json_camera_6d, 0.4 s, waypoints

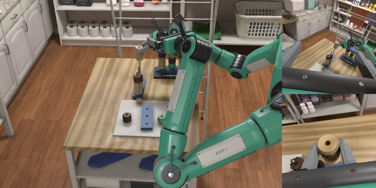R -8 -225 1921, -84 43 34, 3 -58 82, 40. L 84 -201 1313, -40 -34 85, 91 -28 31, 110. Base. Camera 1135, -3 -82 -58
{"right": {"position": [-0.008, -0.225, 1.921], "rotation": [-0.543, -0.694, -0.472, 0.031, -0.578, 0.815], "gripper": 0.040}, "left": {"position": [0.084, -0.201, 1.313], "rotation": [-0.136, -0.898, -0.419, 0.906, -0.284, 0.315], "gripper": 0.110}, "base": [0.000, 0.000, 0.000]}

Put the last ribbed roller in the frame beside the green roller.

{"right": {"position": [-0.006, -0.167, 1.959], "rotation": [-0.544, -0.694, -0.472, 0.032, -0.579, 0.815], "gripper": 0.028}, "left": {"position": [0.084, -0.200, 1.313], "rotation": [-0.136, -0.897, -0.420, 0.906, -0.284, 0.314], "gripper": 0.110}, "base": [0.000, 0.000, 0.000]}
